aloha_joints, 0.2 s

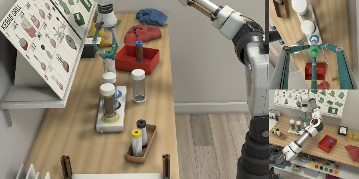R joints 127 32 -110 67 -65 98 -102, 634 -172 235, 0 0 -100, 68 -73 0, 31, tips 0 -22 198, 19 11 199, -19 11 199. Torso joints 270. Base. Camera 401 1331 1042, 8 -84 -54, -100 -6 -5
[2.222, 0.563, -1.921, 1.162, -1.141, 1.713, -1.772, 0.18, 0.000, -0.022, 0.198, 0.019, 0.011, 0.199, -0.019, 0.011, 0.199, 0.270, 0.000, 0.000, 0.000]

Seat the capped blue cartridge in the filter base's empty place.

[2.184, 0.587, -1.954, 1.222, -1.154, 1.636, -1.743, 0.09, 0.000, -0.013, 0.196, 0.008, 0.003, 0.195, -0.008, 0.004, 0.195, 0.270, 0.000, 0.000, 0.000]
